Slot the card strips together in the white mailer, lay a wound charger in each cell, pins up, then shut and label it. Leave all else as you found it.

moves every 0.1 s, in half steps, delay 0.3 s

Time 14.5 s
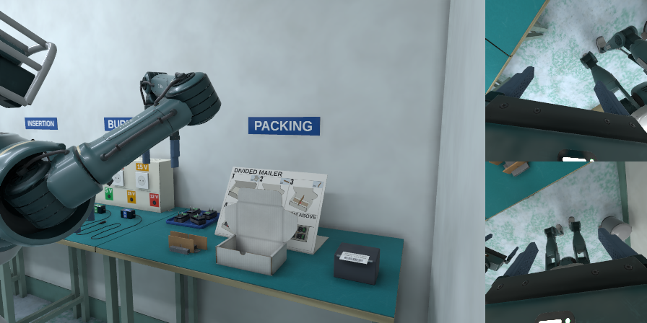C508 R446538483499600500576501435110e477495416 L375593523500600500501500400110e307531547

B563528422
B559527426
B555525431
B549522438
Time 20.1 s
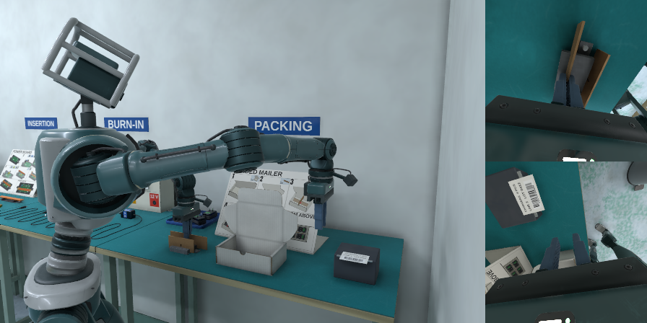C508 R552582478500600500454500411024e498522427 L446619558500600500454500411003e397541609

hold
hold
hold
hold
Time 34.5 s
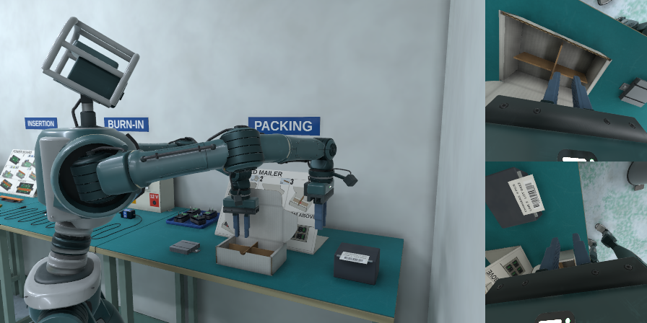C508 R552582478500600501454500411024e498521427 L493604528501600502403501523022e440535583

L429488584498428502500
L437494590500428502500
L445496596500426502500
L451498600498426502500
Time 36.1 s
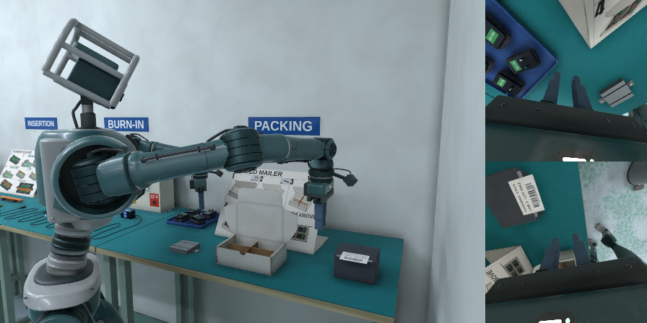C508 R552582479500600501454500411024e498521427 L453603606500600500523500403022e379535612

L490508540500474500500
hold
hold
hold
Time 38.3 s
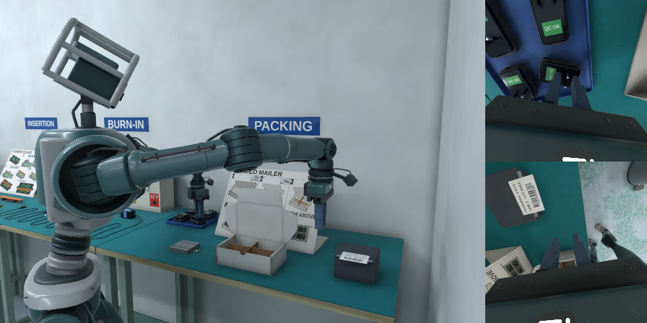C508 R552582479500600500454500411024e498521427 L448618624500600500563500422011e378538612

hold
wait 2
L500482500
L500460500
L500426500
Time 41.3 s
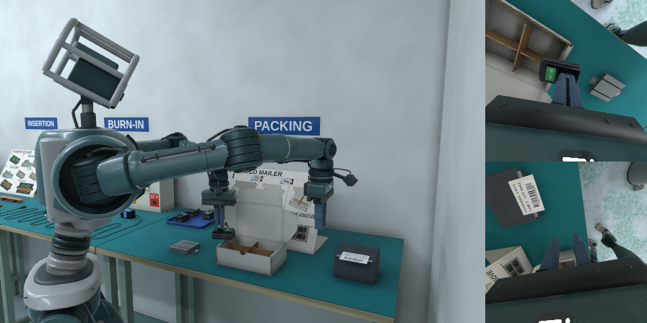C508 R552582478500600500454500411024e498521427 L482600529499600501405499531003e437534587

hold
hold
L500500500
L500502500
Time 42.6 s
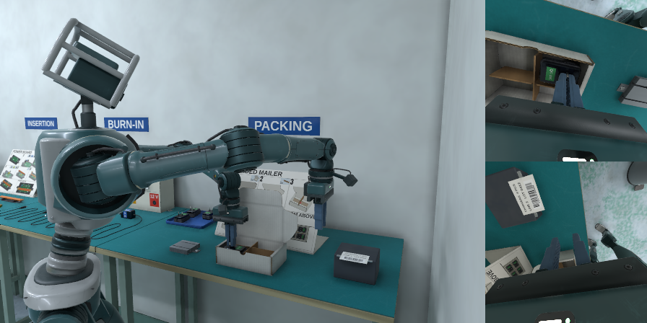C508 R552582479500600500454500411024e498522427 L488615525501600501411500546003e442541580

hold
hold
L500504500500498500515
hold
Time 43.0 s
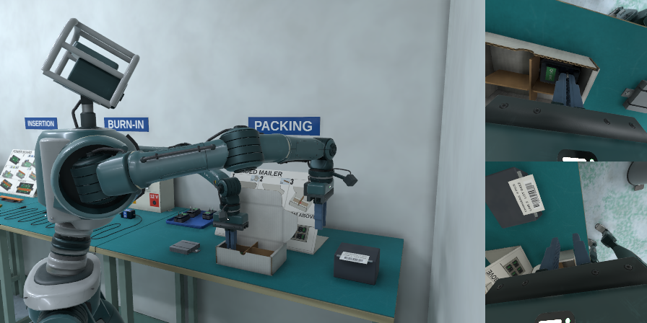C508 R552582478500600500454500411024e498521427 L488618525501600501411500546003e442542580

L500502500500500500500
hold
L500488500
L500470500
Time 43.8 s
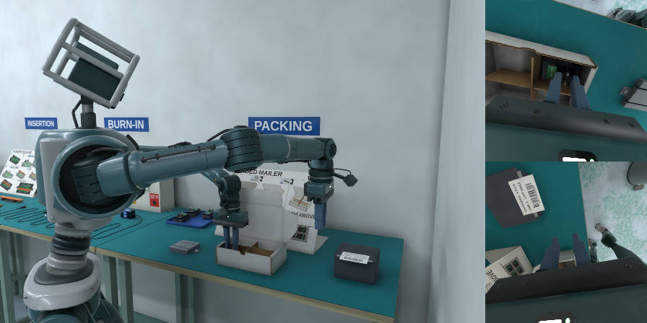C508 R552582478500600500454500411024e498522427 L488612525501600501411500546018e442540581

L428472574504462508500
L423482581504458508500
L425484586504456508500e420484559
L429488590506456508500e414484555
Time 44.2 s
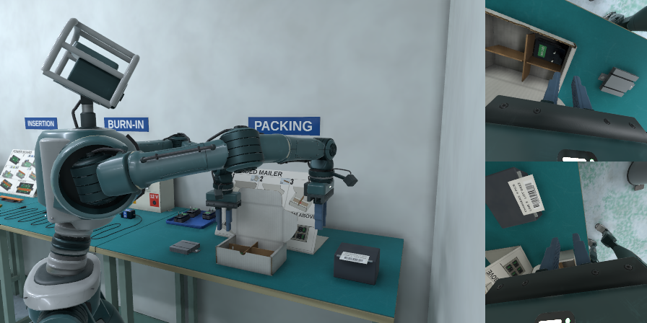C508 R552582478500600500454500411024e498522427 L478600535498600503404497529022e433533591

L435492596506456508500e414492547
L441496598506458508500e412496541
L447498602508458506500
L449500602508458506500
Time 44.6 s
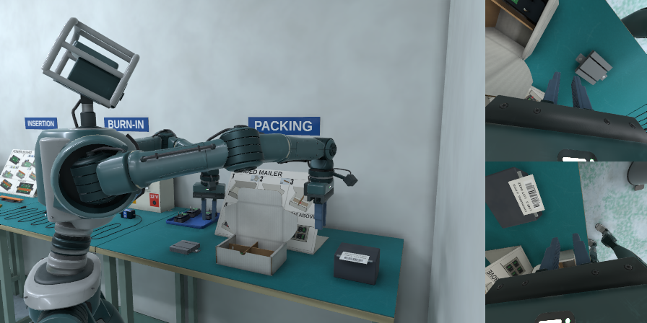C508 R552583478500600500454500411024e498522427 L464597554492600505400492498022e415530603

L451500604508456506500
L453504604510456506500
L453506604510458506500
L455506606510458506500
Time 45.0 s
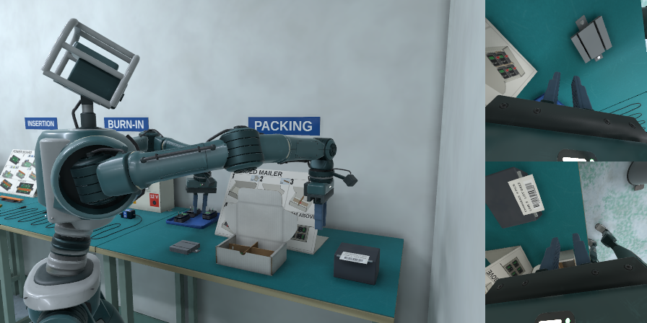C508 R552582478500600500454500411024e498522427 L453597575487599506406490467022e397531609

L453510606512458504500e438500504
L451512602512458504500
L449514602512458504500
L447520598512460504500
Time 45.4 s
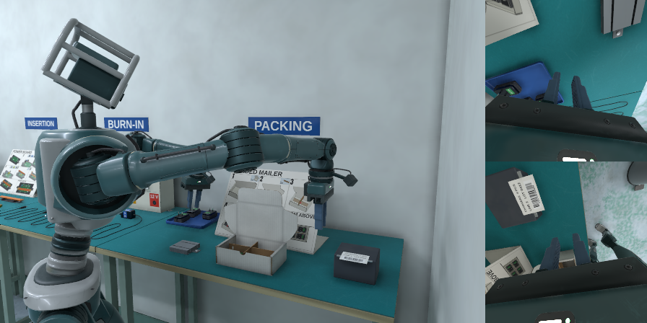C508 R552582479500600500454500411024e498521427 L444599597481598509421490440022e383532611

L445522598514460504500
L445524594514460504500
L451520580512466502500
L464516562510474502500
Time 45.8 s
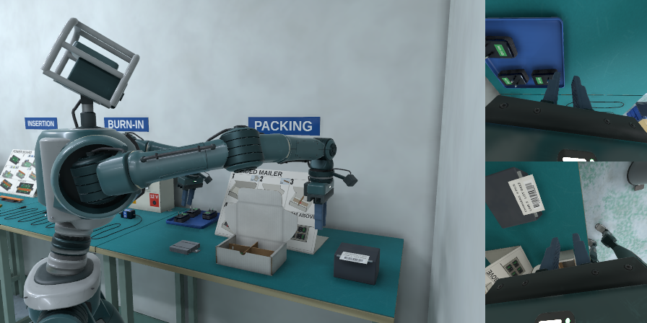C508 R552582479500600500454500411024e498521427 L433602618475596511443494418022e373534611

L478508536506484502500
L492504516
hold
hold
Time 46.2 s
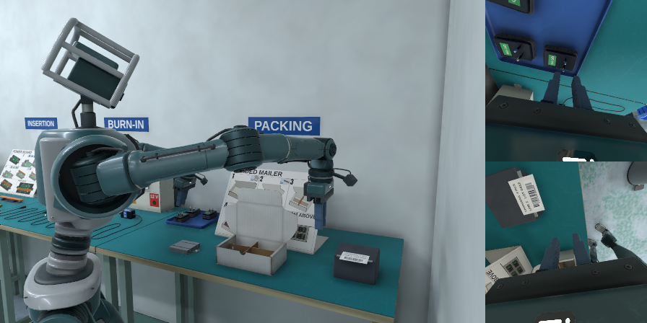C508 R552582479500600500454500411024e498521427 L425606631472595512460499408022e369536611

hold
L500514498
L500530498
L500540500500498500500
L500542500
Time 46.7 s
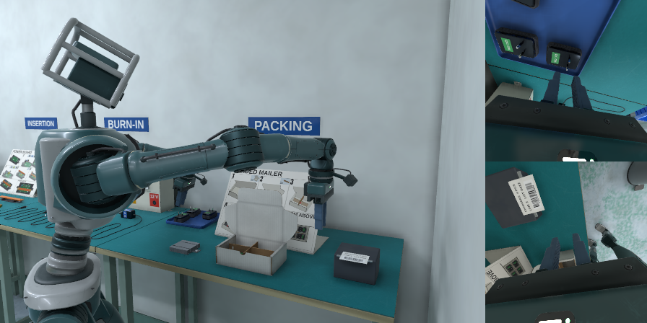C508 R552582478500600500454500411024e498521427 L425606631471595512461500408022e370536611

L500538498
L500530500
L500516500
hold
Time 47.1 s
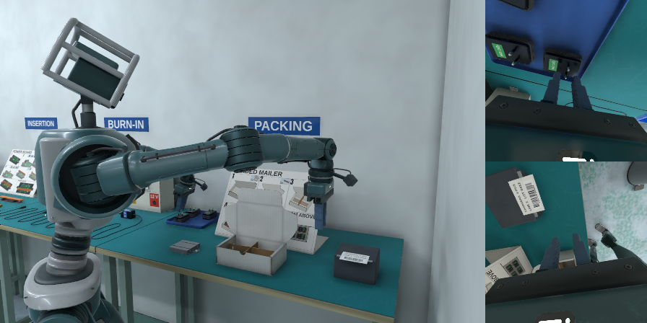C508 R552582479500600500454500411024e498521427 L425614631471595512461500408022e372537611

hold
L500500500500500500478
hold
hold
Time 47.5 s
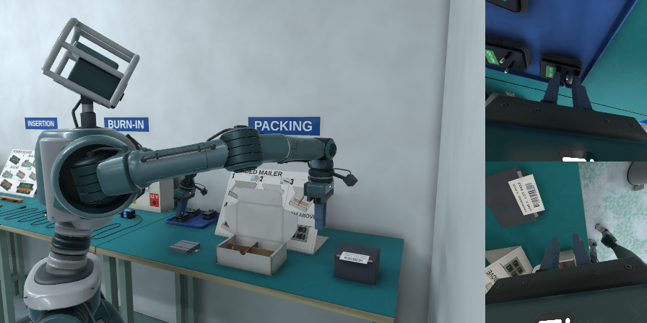C508 R552582479500600500454500411024e498521427 L425617631471595512462500408022e372538611

hold
hold
hold
L500478500
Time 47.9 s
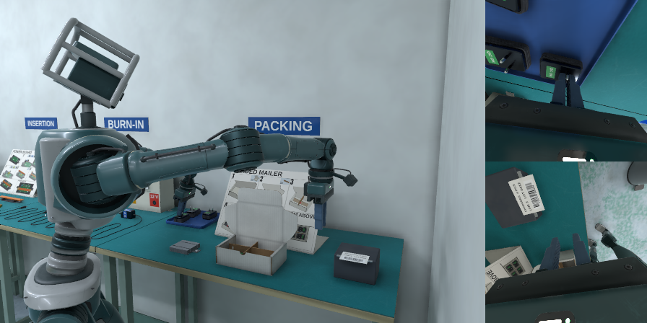C508 R552582479500600500454500411024e498521427 L425617631471595512462500408004e372538611

L500454500
L500422498500502498500
L502404490500506498500
L518418458498518498500
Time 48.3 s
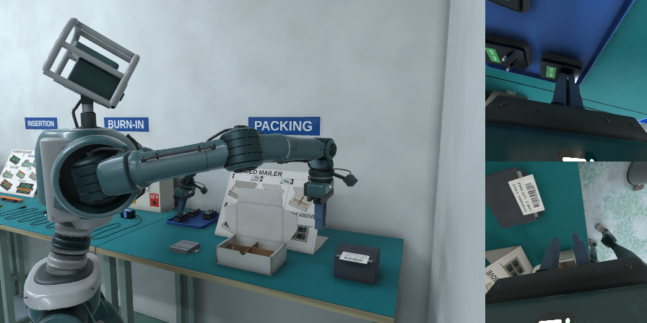C508 R552582479500600500454500411024e498521427 L425613631471595512461500408003e371537611

L532452424496532498500e506486500
L543482400496542498500e518488502
L545496392494546496500e528492502
L541504390494546496500e532496504
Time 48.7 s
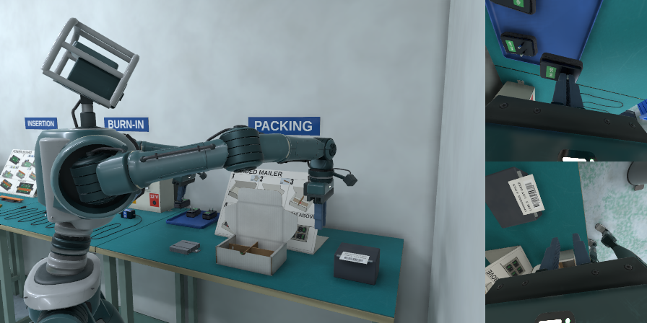C508 R552582479500600500454500411024e498521427 L428597623475596514450499413003e368535611

L541504390494544496500e542492504
L537504388496544496500
L533504388498544496500
L533506386498546498500
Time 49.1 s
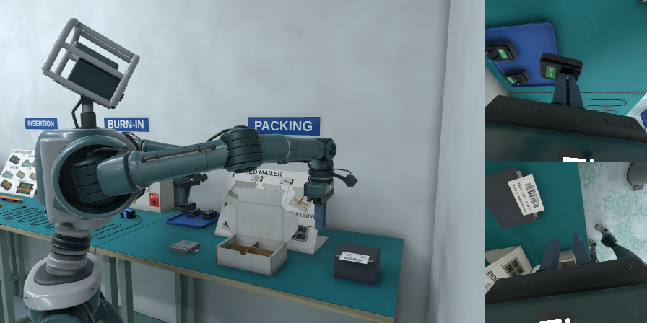C508 R552582479500600500454500411024e498521427 L437597600483597518425499434003e375533611

L537506386498546498500
L543504388498546498500e600488487
L547504392500546498500e610488477
L553502398502546498500e614492467
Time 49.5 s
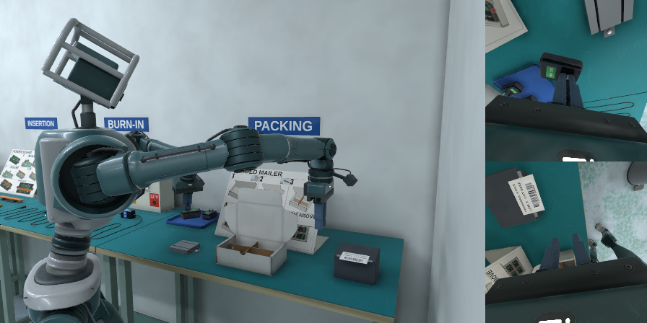C508 R552582479500600500454500411024e498521427 L444598577491597521407500462003e390532611

L563504402502548498500e616494453
L579504417504546498500
L592502431504546498500
L604500449504542498500
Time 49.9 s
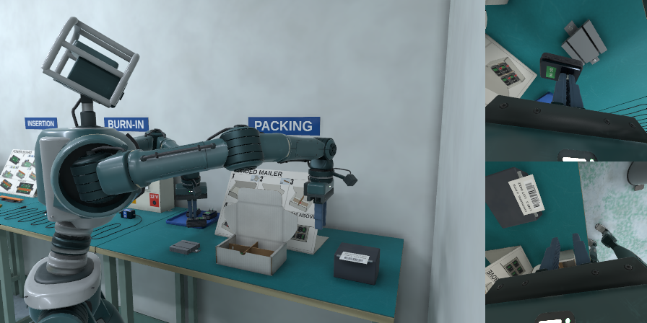C508 R552583478500600500454500411024e498521427 L455599556500597524400501495003e414530603

L612502463506540498500
L614502473506536498500
L612500479506534498500
L590500485504528498500
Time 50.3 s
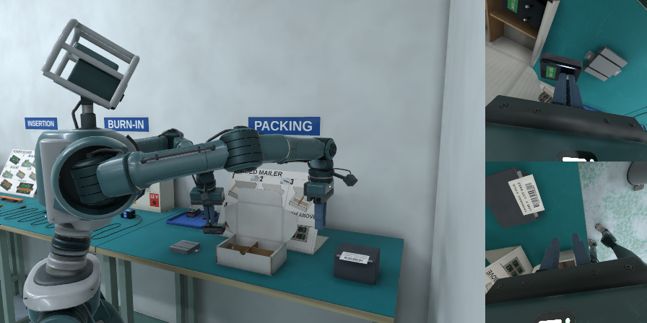C508 R552582479500600500454500411024e498522427 L475599543508596526403501526003e432530591

L562500490504520498500
L532500496502510498500
hold
hold
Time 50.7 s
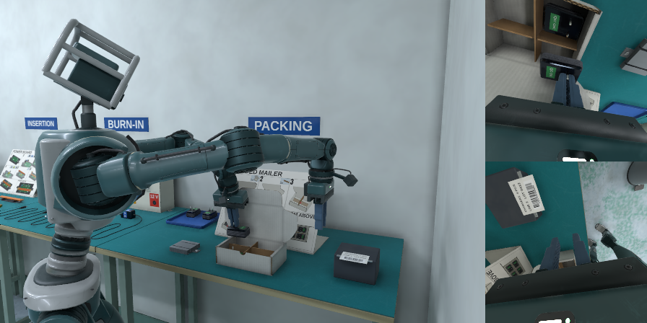C508 R552582478500600500454500411024e498522427 L494600539513595527411499545003e441530581

hold
hold
hold
L500500502
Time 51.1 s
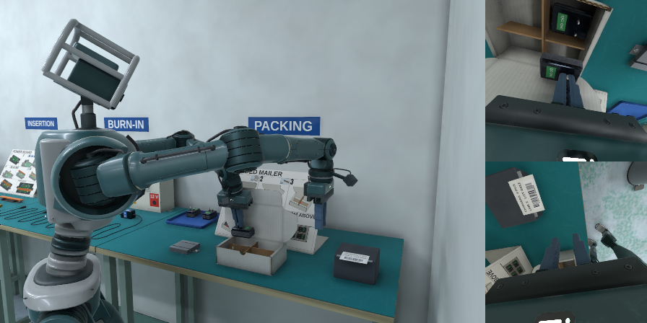C508 R552582479500600500454500411024e498522427 L495600539514595528411500546003e442530580

hold
L500500502
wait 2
L502512500498500500500
L504526500
L504542500498500502500
L502552498
L500556500
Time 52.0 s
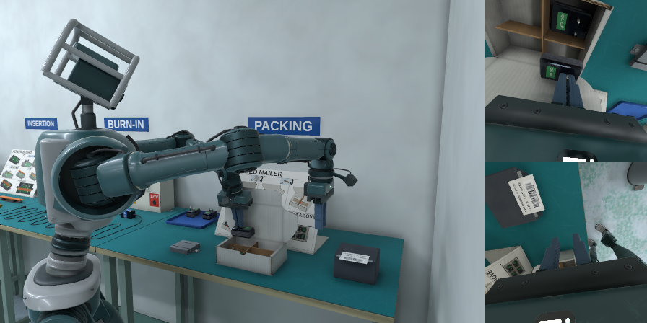C508 R552582478500600500454500411024e498522427 L496602539514595527411500546003e442532581

L500550500
L500538500
L500526498
L500516500
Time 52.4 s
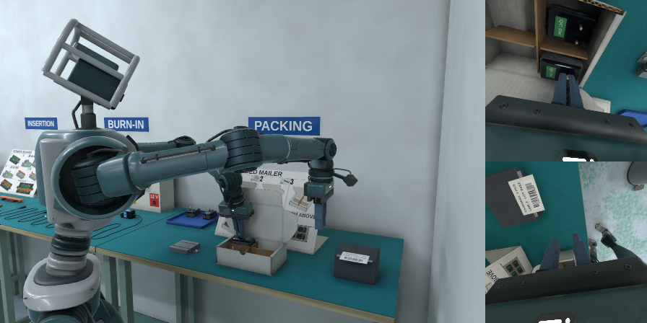C508 R552582479500600500454500411024e498522427 L496612539513596526411499546003e443538579

L500514500
hold
hold
hold
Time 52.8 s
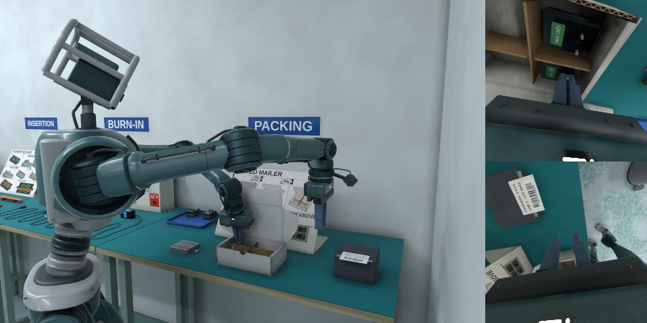C508 R552582478500600500454500411024e498522427 L496617539513596526411499546003e443540579

L498506500498500500515
hold
hold
hold
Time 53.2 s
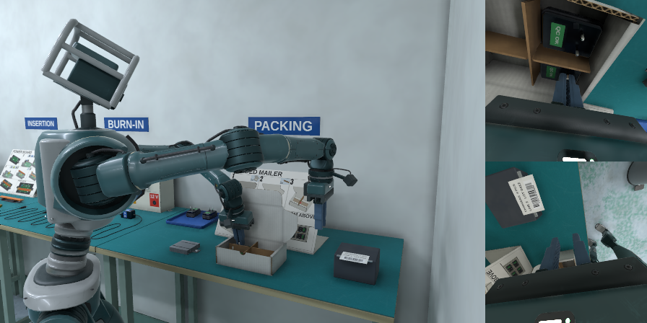C508 R552582478500600500454500411024e498522427 L496618539513595527411499546005e443540579

L500492500
L500472500
L492444504500500500504e494462512
L478422510
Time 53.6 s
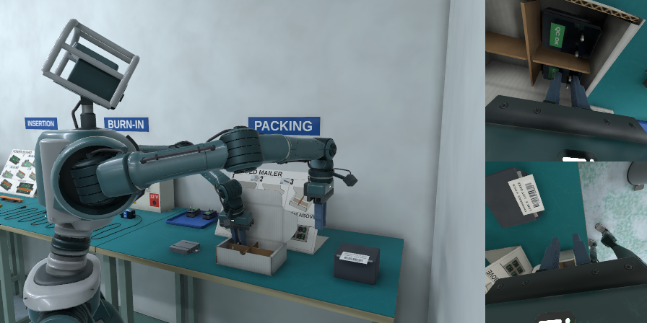C508 R552582478500600500454500411024e498522427 L496618539514596526411500546018e443540579

L454428520498500500500
L422464535496500502500
L402492545496500504500
L394502549496498504500
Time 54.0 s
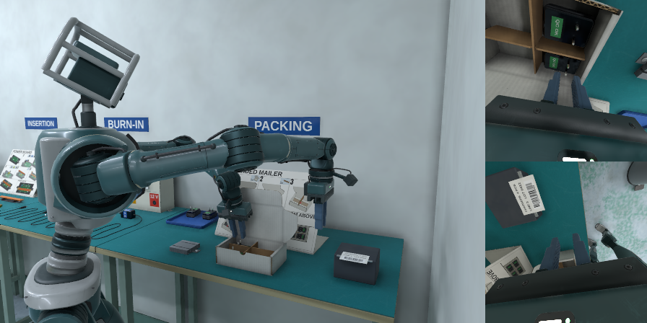C508 R552582479500600501454500411024e498521427 L493606541514596526411500546022e439532584

L398504553494496504500
L402506561494492504500
L412506573494488502500
L423504583492482500500
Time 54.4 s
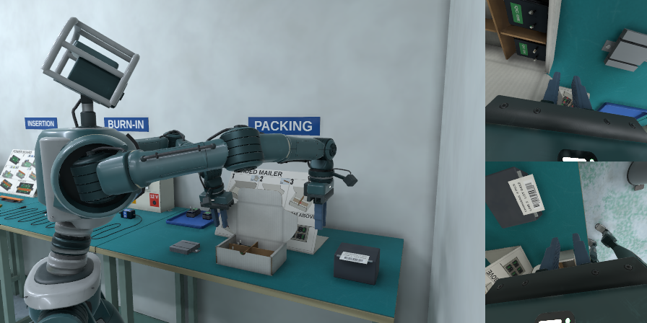C508 R552582479500600500454500411024e498521427 L473603550512597523411500546022e423531598

L437504594492476500500
L451504604492470500500
L461504608492464498500
L467502610490460498500
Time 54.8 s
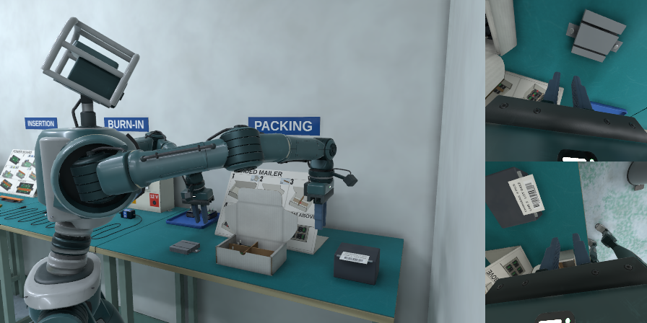C508 R552582479500600500454500411024e498521427 L456604566509598518407502537022e398533609

L471502610490456498500
L477504612492452498500
L481504612492448498500
L481502614492442498500
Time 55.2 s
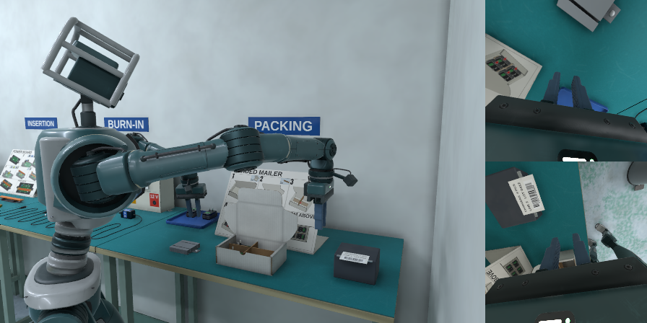C508 R552582478500600500454500411024e498521427 L448605588506599513401505510022e376535611

L481502612492440496500
L479502614492438498500
L475502614492436498500
Re500500502 L475502610492436500500e506494500
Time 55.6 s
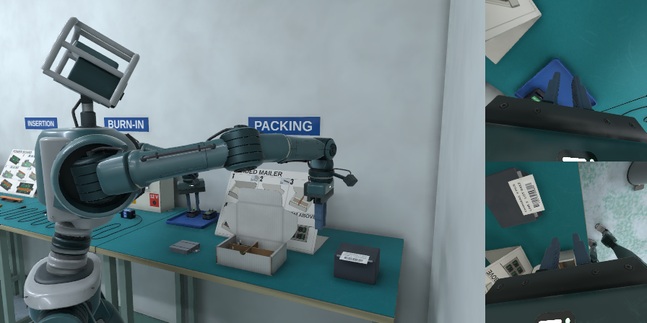C508 R552582479500600500454500411024e498521427 L444605611503600509404506471022e369536611

L471504612492434500500e514494502
L473502608494436500500e522496504
L473504594494442500500
L480502572496454500500
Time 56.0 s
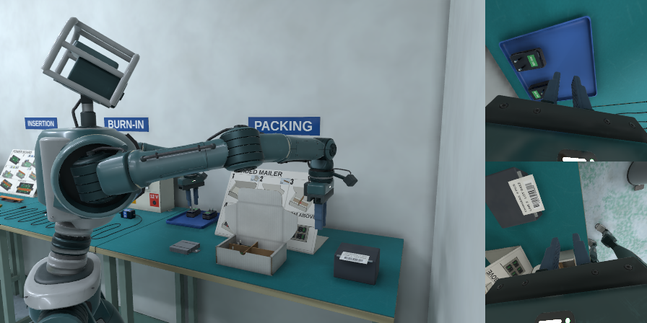C508 R552582479500600500454500411024e498521427 L439606635501600503428503431022e370535611

L488502544498472500500
L496500518
hold
hold
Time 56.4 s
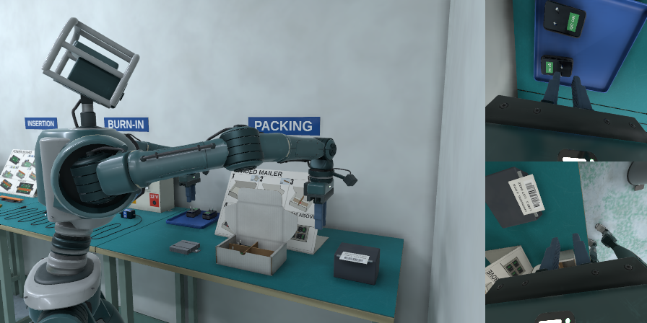C508 R552582479500600500454500411024e498521427 L435607652500600500459500409022e374535611

hold
hold
L502514496500498500500
L506530494500494500500
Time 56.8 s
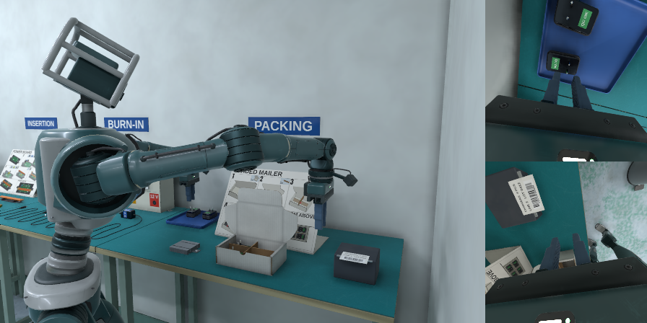C508 R552582478500600500454500411024e498521427 L434607653500600500461500408022e374535611

L506542494
L504542496500496500500
L502538496
L502530498
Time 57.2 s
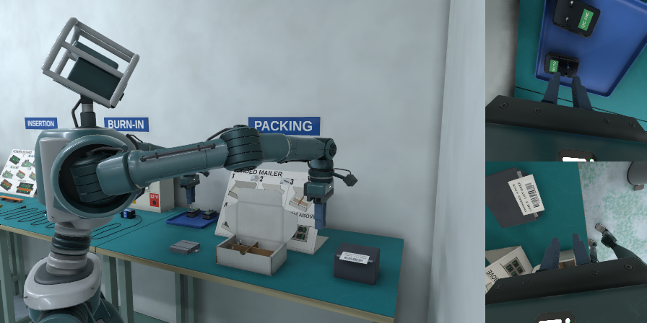C508 R552582478500600500454500411024e498521427 L435612652500600500463500407022e376537611

L500520500
hold
L500500500
L500498500500500500478
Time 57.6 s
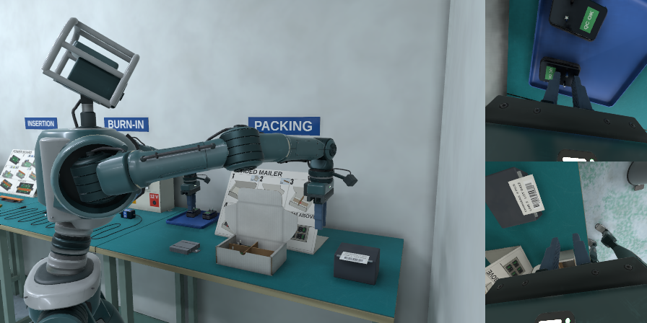C508 R552582479500600500454500411024e498521427 L436618652500600500464500407022e378538612

hold
hold
hold
hold
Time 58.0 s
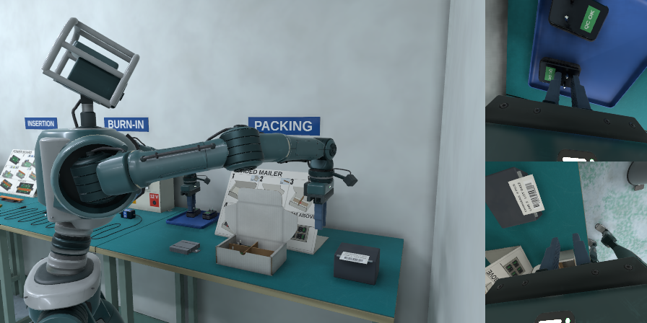C508 R552582479500600500454500411024e498521427 L435618652500600500464500407010e378538612

hold
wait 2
L500480500
L500454500
L500420498500502500500
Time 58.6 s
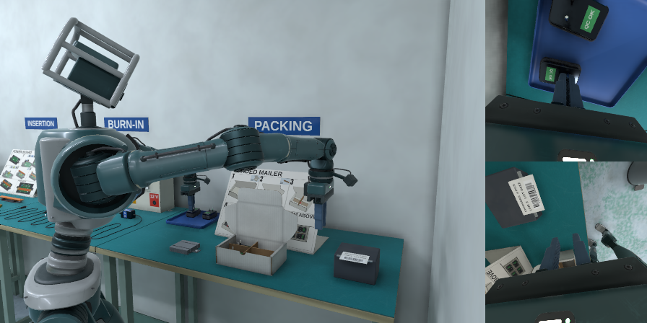C508 R552582479500600500454500411024e498521427 L435618652500600500464500407003e378538612

L504400488500504500500
L514416454500514500500
L525452418500526502500
L533482396500534502500
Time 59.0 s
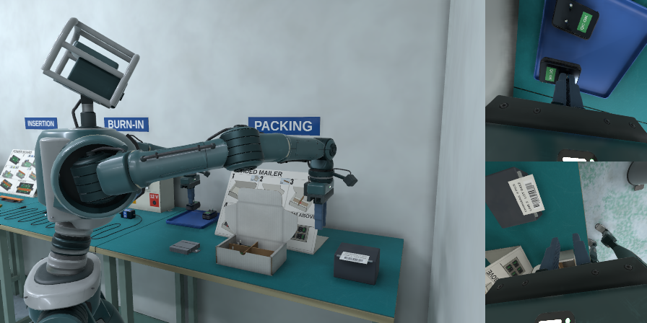C508 R552582479500600500454500411024e498521427 L436604651501600500463500407003e374535611

L535496390500536500500e496494498
L535504384498536500500e502492498
L535504384498536500500
L533504384500536500500
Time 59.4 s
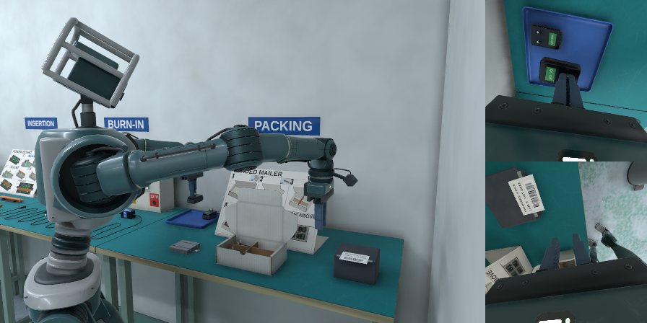C508 R552582479500600500454500411024e498521427 L442598632500600501444501417003e370534611

L531504382500536500500
L527504384498534500500
L523504384498534500500
L523502382498536500500e552488500
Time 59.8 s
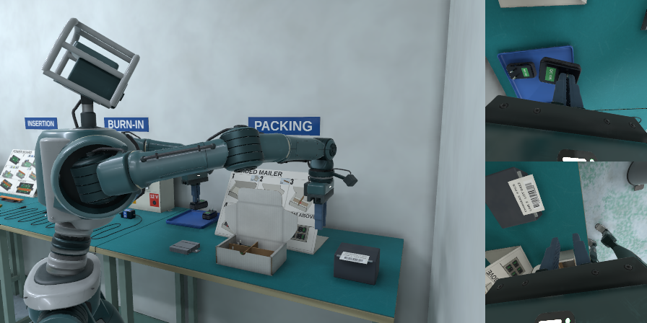C508 R552582479500600500454500411024e498521427 L448598608500600501424501435003e374533611

L525504382500536502500
L529502384500536500500
L531504384498536500500
L535502386498536500500
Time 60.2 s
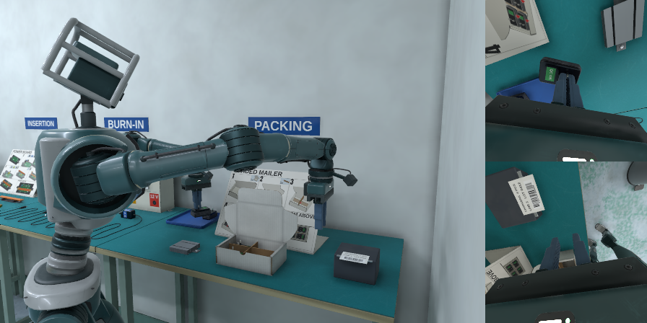C508 R552582479500600500454500411024e498521427 L453599584500600501410500455003e384531611

L537502390500536500500e598488477
L541502390500536500500e602488469
L547502394498534500500e608494455
L557502398498534500500e606496447
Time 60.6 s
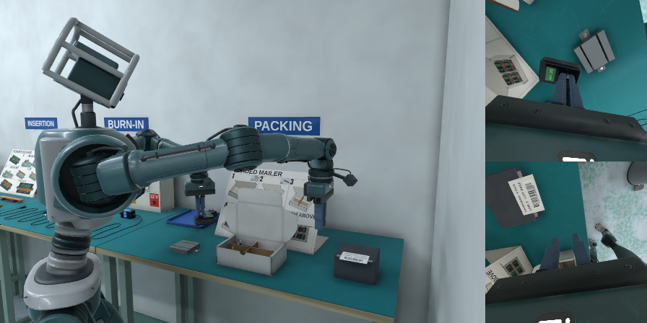C508 R552582479500600500454500411024e498521427 L459600561500600501402500481003e403530608

L569502404498536498500
L581502415500536498500
L590502427500534498500
L594502437500532500500
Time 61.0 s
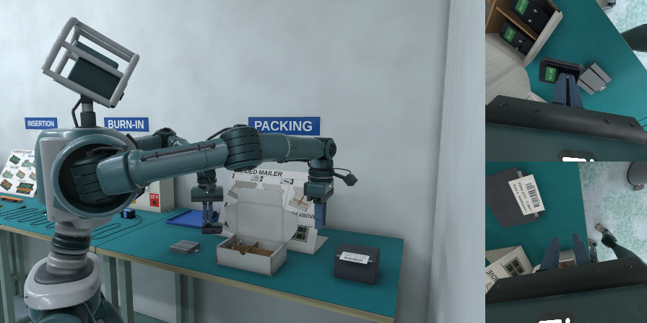C508 R552583479500600500454500411024e498521427 L471600539500600500400500506003e425529596

L600502443500530498500
L604502445500530498500
L600502449500530498500
L580502459500524498500
